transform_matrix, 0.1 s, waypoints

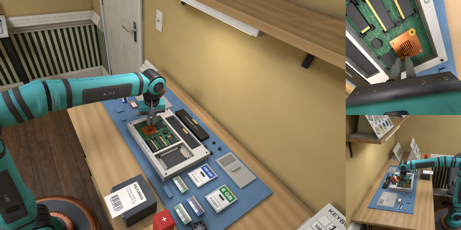R 641 -124 49, 0 0 -100, -85 53 0, 12. Base. Camera 134 -617 743, 60 44 -67, 65 -75 8
matrix: -0.532 -0.847 -0.003 0.641 -0.847 0.532 -0.001 -0.124 0.003 0.002 -1.000 0.049; gripper: 0.012
base: 0.000 0.000 0.000

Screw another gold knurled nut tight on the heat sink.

matrix: -0.977 -0.214 -0.002 0.643 -0.214 0.977 -0.004 -0.127 0.003 -0.003 -1.000 0.049; gripper: 0.009
